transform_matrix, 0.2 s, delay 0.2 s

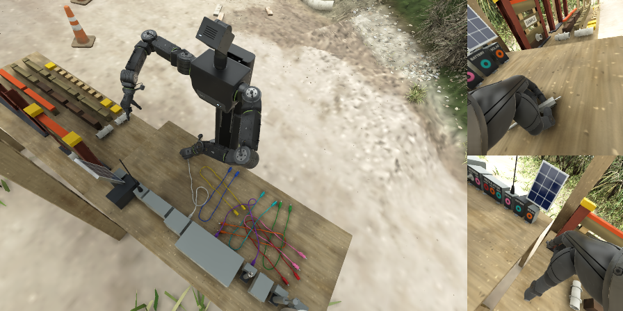R 393 -350 171, -2 26 -97, 100 9 0, 61, tips 13 -11 103, 13 89 104, 5 37 63, -8 34 56, -18 32 50. L 348 -18 0, -23 -25 -94, -72 69 0, 3, tips 15 -27 90, 15 -49 92, 5 -36 55, -8 -33 50, -18 -33 45. Base. Camera 849 537 1182, -48 -23 -85, -56 83 9
right matrix: -0.090 0.996 -0.024 0.393 0.961 0.093 0.261 -0.350 0.262 0.000 -0.965 0.171; gripper: 0.061; thumb: 0.013 -0.011 0.103; index: 0.013 0.089 0.104; middle: 0.005 0.037 0.063; ring: -0.008 0.034 0.056; little: -0.018 0.032 0.050
left matrix: -0.653 -0.720 -0.233 0.348 -0.676 0.694 -0.247 -0.018 0.340 -0.004 -0.940 0.000; gripper: 0.003; thumb: 0.015 -0.027 0.090; index: 0.015 -0.049 0.092; middle: 0.005 -0.036 0.055; ring: -0.008 -0.033 0.050; little: -0.018 -0.033 0.045
base: 0.000 0.000 0.000

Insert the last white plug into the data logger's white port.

right matrix: -0.090 0.996 -0.023 0.393 0.961 0.093 0.262 -0.350 0.263 0.001 -0.965 0.171; gripper: 0.060; thumb: 0.013 -0.010 0.103; ring: -0.009 0.033 0.055; little: -0.017 0.032 0.050
left matrix: -0.653 -0.720 -0.234 0.348 -0.676 0.694 -0.247 -0.018 0.340 -0.004 -0.940 0.006; gripper: 0.000; thumb: 0.017 -0.049 0.076; index: 0.020 -0.028 0.076; middle: 0.005 -0.037 0.053; ring: -0.008 -0.034 0.048; little: -0.018 -0.035 0.043
